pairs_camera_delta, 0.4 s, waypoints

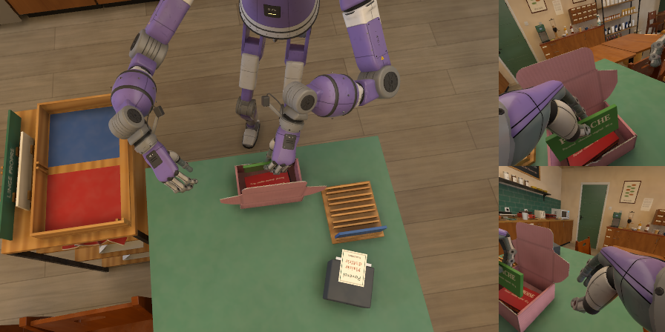R -165 26 1048, 56 33 76, 29 78 -56, 30, tips 15 24 125, 21 69 125, 4 69 125, -12 70 122. L 55 -7 1082, -32 39 87, -2 -92 40, 3, tips 15 -36 124, 21 -55 125, 4 -53 125, -12 -50 121. Base. Camera 2005, -2 -34 -94

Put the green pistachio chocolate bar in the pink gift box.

R: position x=+0 y=+0 z=+0 grip=-1 thumb thumb_x=+0 thumb_y=+0 thumb_z=+0 index index_x=+0 index_y=+0 index_z=+0 middle middle_x=+0 middle_y=-1 middle_z=+0 ring ring_x=+0 ring_y=+0 ring_z=+0 | L: position x=+2 y=+14 z=+32 rotation rx=+6.0 ry=-0.4 rz=-0.2 grip=-3 thumb thumb_x=+1 thumb_y=-17 thumb_z=-6 index index_x=-1 index_y=+9 index_z=-3 middle middle_x=+0 middle_y=+4 middle_z=-2 ring ring_x=+0 ring_y=+2 ring_z=-1 | base forward=+0 left=+0 turn_left=+0.0
